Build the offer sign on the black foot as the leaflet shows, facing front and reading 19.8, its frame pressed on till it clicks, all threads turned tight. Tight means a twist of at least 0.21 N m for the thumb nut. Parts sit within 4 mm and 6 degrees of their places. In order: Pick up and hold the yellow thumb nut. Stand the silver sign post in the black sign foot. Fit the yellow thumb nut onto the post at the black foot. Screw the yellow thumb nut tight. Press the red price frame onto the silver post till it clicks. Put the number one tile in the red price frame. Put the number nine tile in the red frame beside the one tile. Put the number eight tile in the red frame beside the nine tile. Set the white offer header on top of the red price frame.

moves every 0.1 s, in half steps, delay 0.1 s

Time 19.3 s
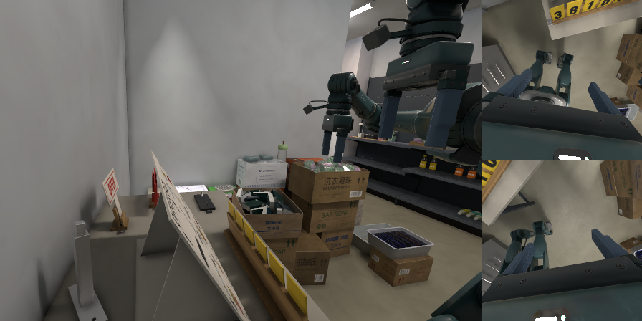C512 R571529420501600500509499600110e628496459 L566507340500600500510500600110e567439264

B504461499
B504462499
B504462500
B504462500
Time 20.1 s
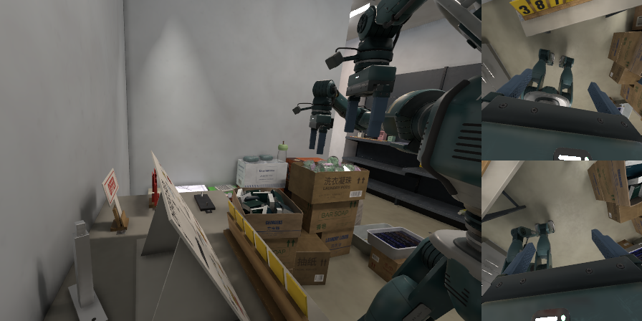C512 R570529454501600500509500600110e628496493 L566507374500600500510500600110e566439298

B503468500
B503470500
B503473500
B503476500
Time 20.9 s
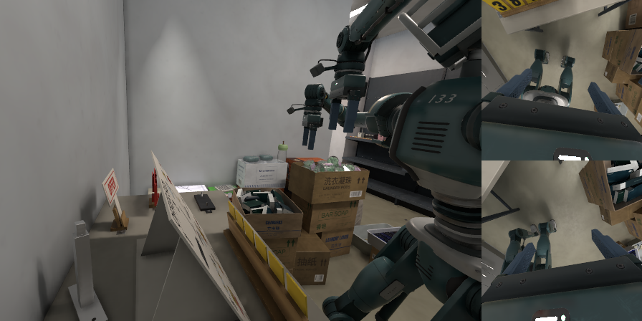C512 R570529478501600500510500600110e628496518 L566507398500600500510500599110e566439323

B501490500
B501493500
B501496500
B501498500
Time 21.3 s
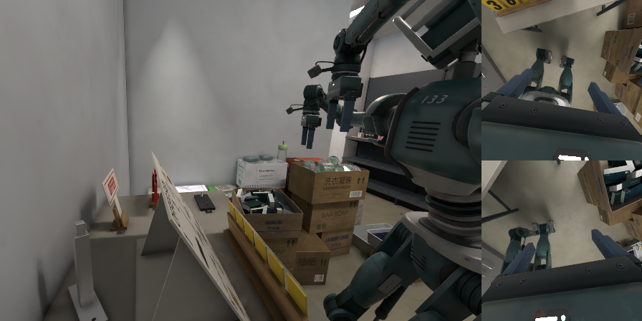C512 R570529482501600500510500600110e628496523 L566507402500600500510500599110e566439328

B506496500
B514491500
B524486500
B533481500
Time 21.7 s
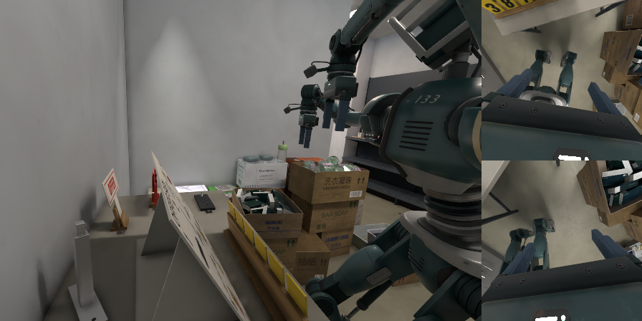C512 R568529484500600501510499600110e625496525 L563506404500600500510500599110e563439330

B541477500
B547474500
B551471500
B554469501
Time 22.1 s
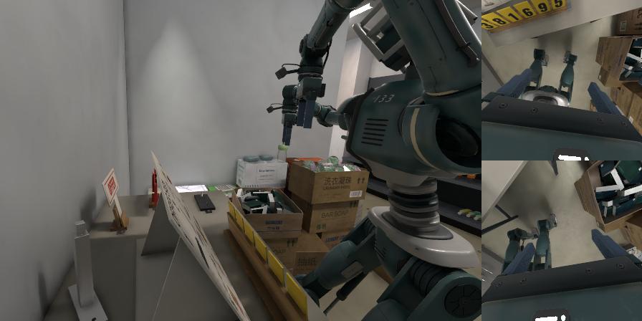C512 R548529497501600501510499600110e609496537 L544506418500600500510500599110e547439342

B556468501
B556468500
B555468500
B552470500
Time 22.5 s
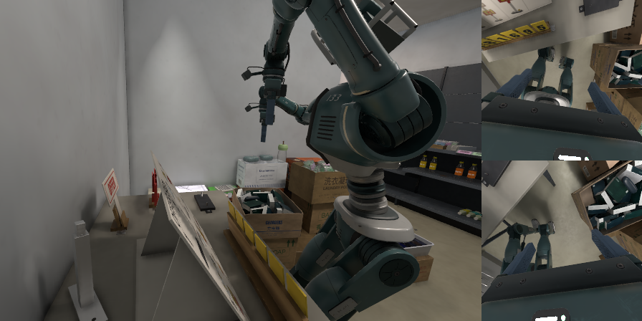C512 R525529514501600500509500600110e585496553 L520507434500600500510500600110e523439358

B548473500
B542476500
B535480500
B527484500
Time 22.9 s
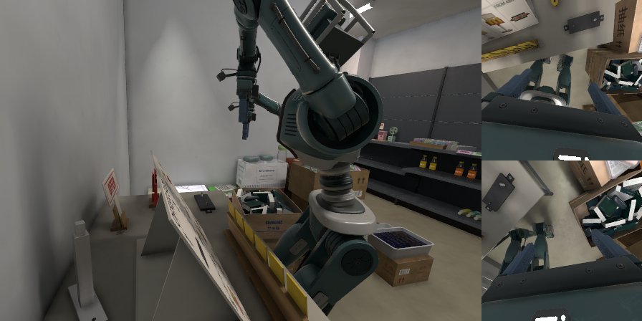C512 R507529526501600500509500600110e565496568 L502507447500600500510500600110e503439372

B519489500
B510494500
hold
hold
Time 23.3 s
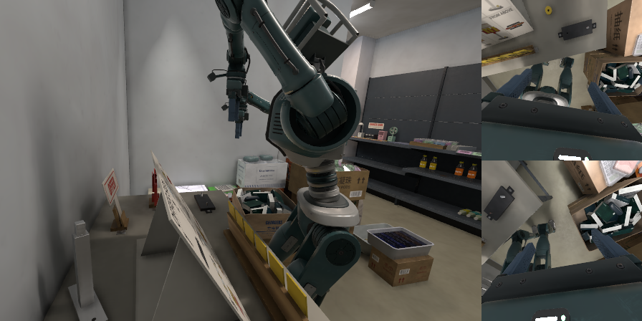C512 R498529533501600500509500600110e556496574 L494507453500600500510500600110e494440378

hold
hold
hold
R487506489500504498460
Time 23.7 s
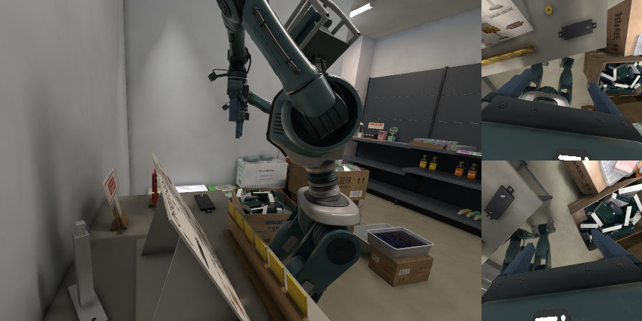C512 R499529532501600500509500600110e557496573 L494507453500600500510500600110e494439378

R471514474499510494460
R453524460498518492460
R443532444497524488460
R438536433497528486463e391532469
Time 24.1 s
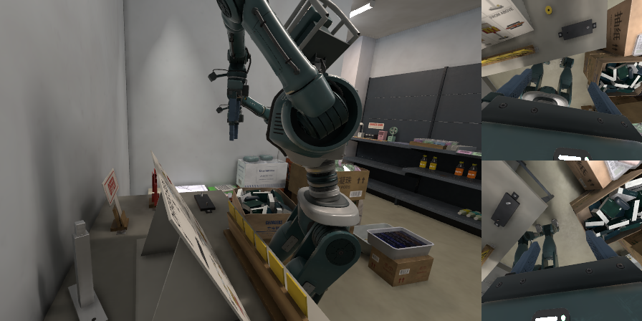C512 R491533526505600499520500598085e545502572 L494507453500600500510500600110e494439378

R438538425497532486500e403508467
R441536422495532487500e412496462
R447536420493532487500e424506461
R451538419493534487500e429516456
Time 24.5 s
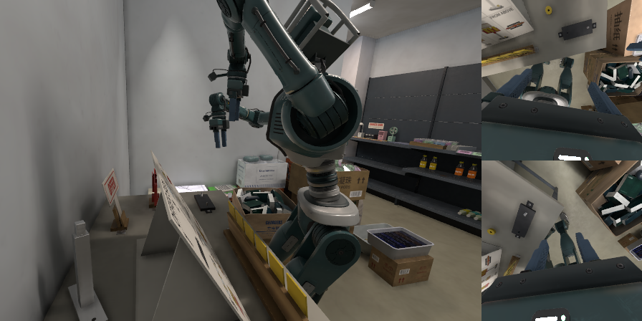C512 R477541509516599493542499591053e522506565 L494506453500600500510500600110e494439378

R453538419491534488500e437524454
R457536418489532488500
R461536417489532488500
R464536414489534488500
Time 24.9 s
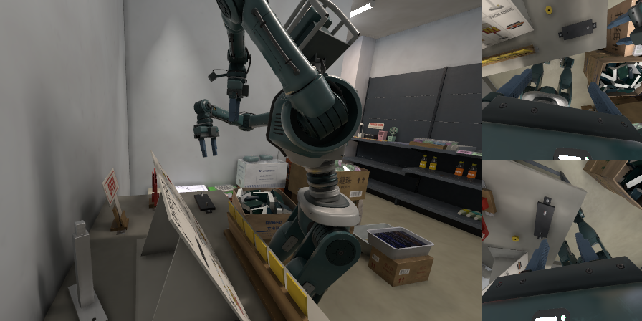C512 R467550491522596482564499577053e508510555 L494507453500600500510500600110e494440378

R466538414487534491500
R467536411487532491500
R471536410487532491500
R475538407486534493500
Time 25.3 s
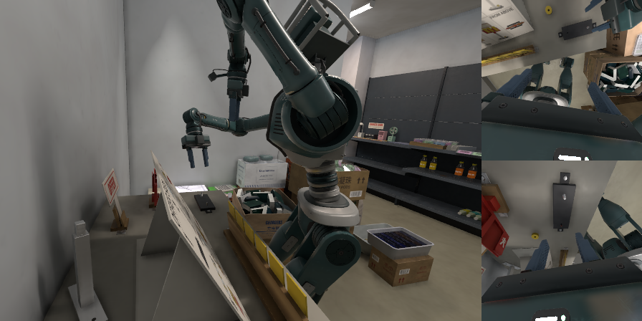C512 R459558471524592469581499559053e499517543 L494506453500600500510500600110e494440378

R476540403484534494500
R479540400484532494500
R483540401484532496500
R489538406487530497500
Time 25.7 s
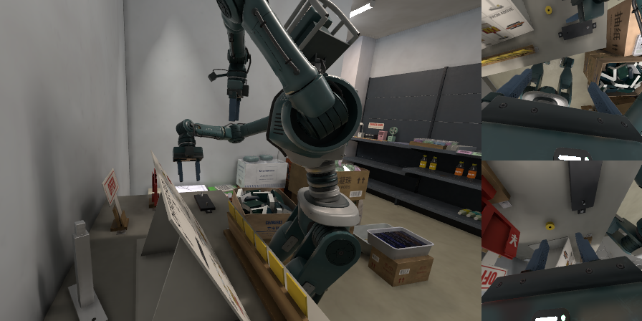C512 R455566452520587455592499539053e494525532 L494507453500600500510500600110e494440378

R494534417489526497500
R495526439489518499500
R499520463494512501500
R500510484498506500500
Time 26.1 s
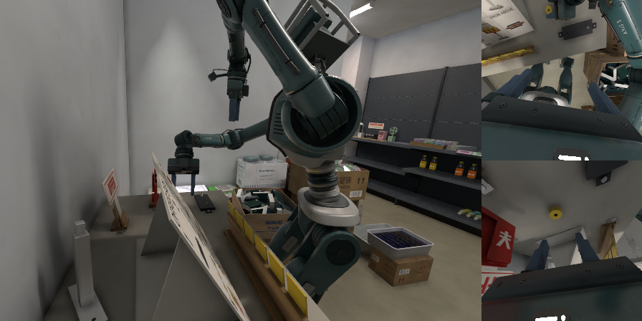C512 R453574434512582444598499520053e493532523 L494507453500600500510500600110e494440378

R501502496
hold
hold
R498514500
R496530501
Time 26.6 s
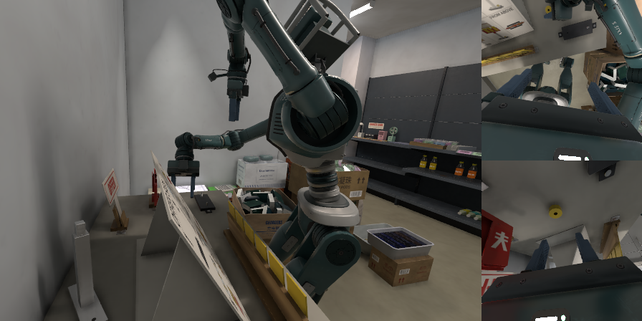C512 R453575432511582444598500519053e493533522 L494507453500600500510500600110e494440378

R496546501
R494556500
R496552499
R498544500
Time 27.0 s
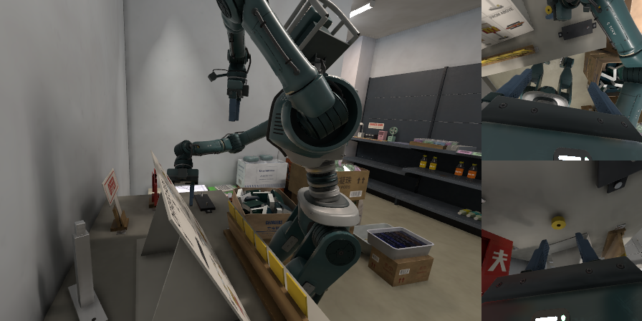C512 R452585432511582444598500519053e494536520 L494507453500600500510500600110e494440378

R500536500
R500526500
R500514500
R500504500
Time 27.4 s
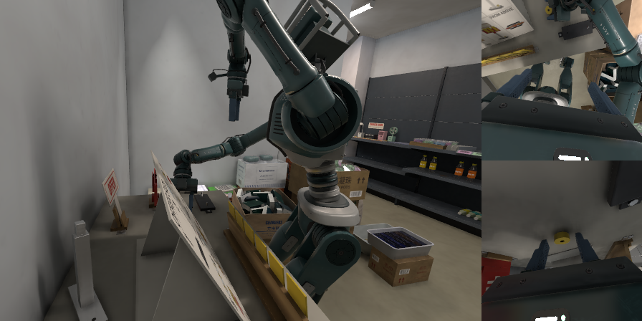C512 R452593432511582444598500519053e496540518 L494507453500600500510500600110e494440378

hold
hold
R500500500498500500471
hold
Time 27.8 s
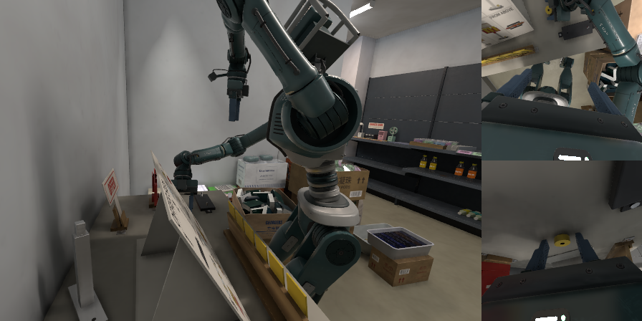C512 R452593432511582444598500519053e496540518 L494507453500600500510500600110e494440378

hold
hold
hold
hold
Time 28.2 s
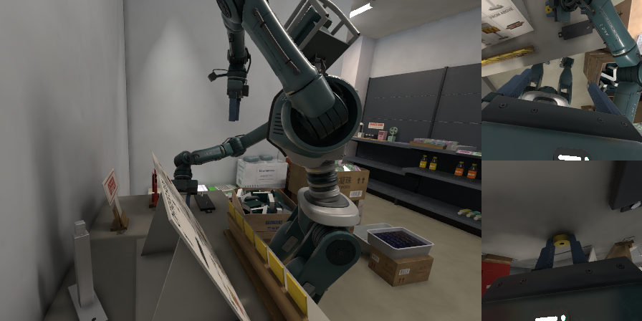C512 R452593432511582443598500519029e496540519 L494507453500600500510500600110e494440378

R500496500 L499500496500500500460
R500480500500500500493 L491500482500496500460
R499464504500500500504 L481502464500494500460
R500456516 L467504440500490502460
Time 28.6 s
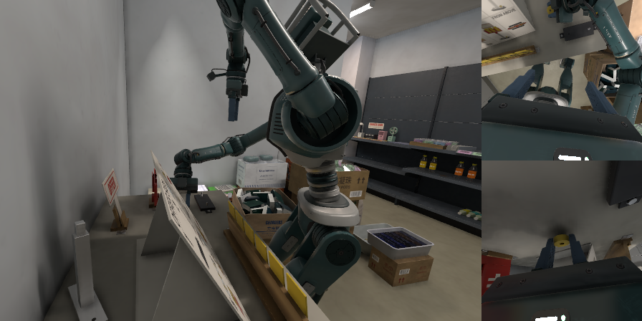C512 R452590432511582443598500519028e496539519 L493507450500600500508500600095e494440377

R502456532 L455506420500484502460e506510424
R504454559 L451508409499482502467e512512417
R508456581 L450508405499480502500e515518418
R509462595500500500500 L450508405499480502500e517524419
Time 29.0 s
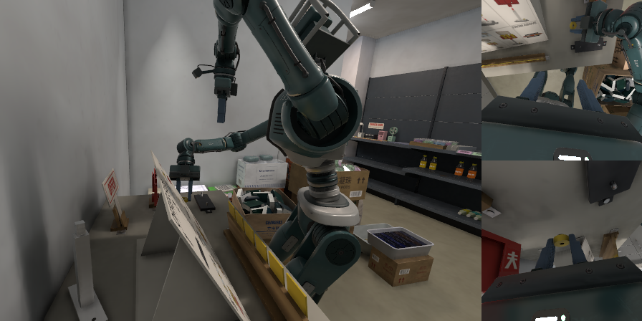C512 R452582440511582443598500519028e496535527 L484508435499600500498500600063e495442361

R508466597 L448510406499480502500e518528425
R508470599 L448512406499478502500e522530431
R506472599 L448514406499478502500e523530435
R507474601 L450514407499478502500e522532441
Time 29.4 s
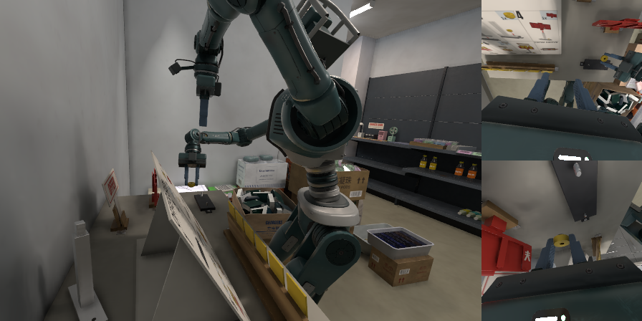C512 R455573464510582443598500518028e504530543 L471511411497600500480500598048e499449343

R509476601 L450516407499478502500e521534445
R507478601502500500500 L448518406497478505500e521534451
R507480601 L448520406497478503500e520534458
R507480603 L448522408499478502500e515544459
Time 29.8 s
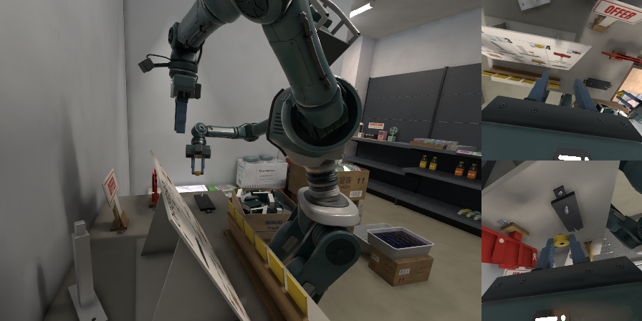C512 R457567487510582444598500518028e514524555 L459514390495600498464500593048e504457331

R507482603 L450524407497478503500e507550463
R507482601 L450528407497476503500e509542469
R509484601 L451532409499478502500e508542473
R508484597 L451536411499478502500e505542478
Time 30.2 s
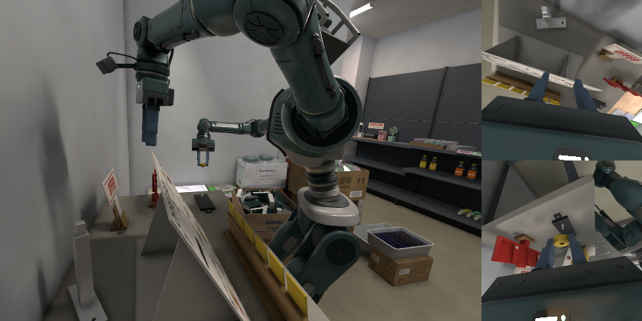C512 R459563510510582443598500518028e523519563 L448520370494600497448500585048e507466322

R505486587 L453542413497478503500
R504490567 L454550417497480503500
R502494543 L458558422497482503500e495540489
R501498520 L465568435497482503500e492540492
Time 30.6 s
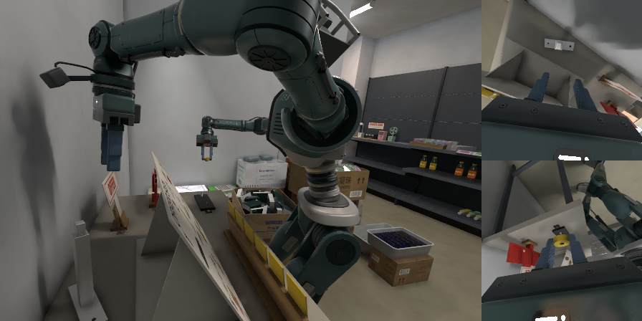C512 R460560526511582443598500518028e529515566 L439529353494600495436500577048e508475319

L471574450499484502500e491526498
L482564469499488502500
R500500500 L493548487499492502500
L499526496
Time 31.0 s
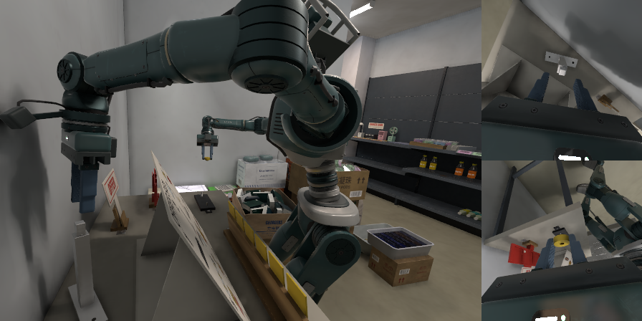C512 R460560529511582443598500518028e529515566 L432545341493599493427500568048e506481318

L500508498500498500500
hold
hold
L493512496500504502500
